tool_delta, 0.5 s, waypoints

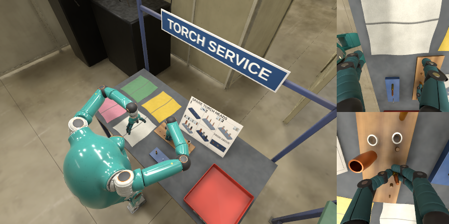R 18 1265 656, 0 100 0, -53 0 -85, 0, tips 0 -8 145, 12 5 145, -12 12 147. L -238 1178 701, -1 100 -2, 77 1 64, 126, tips 0 75 145, 12 -74 147, -12 -74 147. Base. Camera 2166, 0 82 58, 100 0 0

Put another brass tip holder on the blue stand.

R499518463492500505500t500504498i500500500m500492497 L500500500 B500500500
